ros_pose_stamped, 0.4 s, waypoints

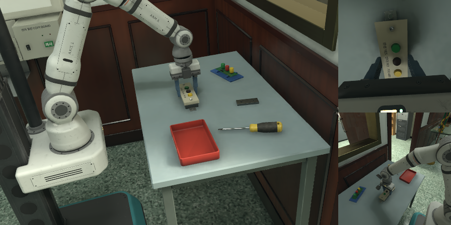R 526 56 793, 1 0 -100, 100 -8 1, 57. Base. Camera 240 -1089 1414, 15 84 -51, 96 -24 -12
pose: {position: {x: 0.5263, y: 0.0560, z: 0.7929}, orientation: {x: 0.735, y: 0.678, z: 0.003, w: 0.004}}
gripper: {position: 0.0565}
base: {forward: 0.0000, left: 0.0000, turn_left: 0.000}

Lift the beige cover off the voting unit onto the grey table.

pose: {position: {x: 0.5166, y: 0.0584, z: 0.8229}, orientation: {x: 0.733, y: 0.680, z: 0.003, w: 0.003}}
gripper: {position: 0.0516}
base: {forward: -0.0002, left: 0.0000, turn_left: 0.000}
